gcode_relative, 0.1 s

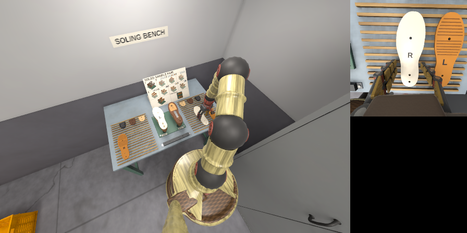R 459 -314 35, 0 1 -100, 6 -100 0, 71. Base. Camera 40 158 957, 48 -22 -85, -41 -91 0

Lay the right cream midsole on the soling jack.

G91 G1 X-1.8 Y-1.6 Z-2.8
